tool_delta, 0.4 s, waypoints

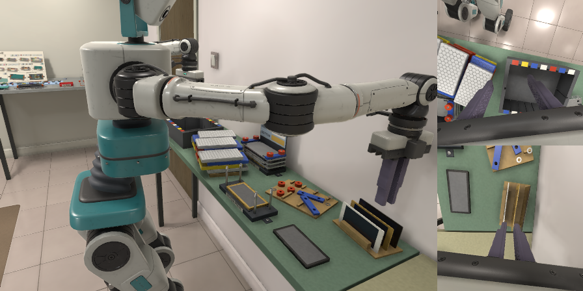R 404 361 591, 0 100 0, 95 0 32, 16. L -117 323 1229, 0 100 0, -72 0 69, 79. Base. Camera 500, 1 37 93, 100 -2 0

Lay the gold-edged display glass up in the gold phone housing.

R500510579500500500500 L500500500 B500500500
